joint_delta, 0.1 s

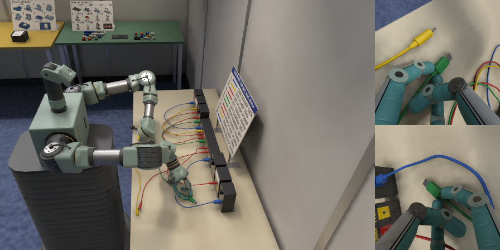R joints 103 18 -130 101 -147 102 112, 569 -223 18, 41 -54 -73, -44 59 -68, 21, tips 0 28 103, 13 7 147, -11 7 147. L joints 99 16 -124 117 -134 126 144, 389 220 18, 0 68 -73, 0 73 68, 22, tips 0 -28 101, 12 -7 147, -12 -7 147. Torso joints 297. Base. Camera 397 -1129 1127, 13 79 -60, 99 -13 4

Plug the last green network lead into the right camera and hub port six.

R496501498498500497499509t500500499i504507503m497508502 L496501498498499497500485t500500500i482510489m517510489 B500500500
